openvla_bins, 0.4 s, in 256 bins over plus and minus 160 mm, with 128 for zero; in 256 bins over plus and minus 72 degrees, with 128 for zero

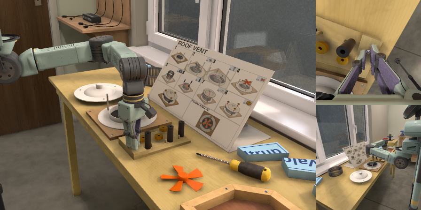R -76 119 1035, -1 92 40, -64 30 -71, 9. Base. Camera 568, 1 -92 -40

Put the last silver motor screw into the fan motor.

128 119 125 128 128 128 1 128 128 128
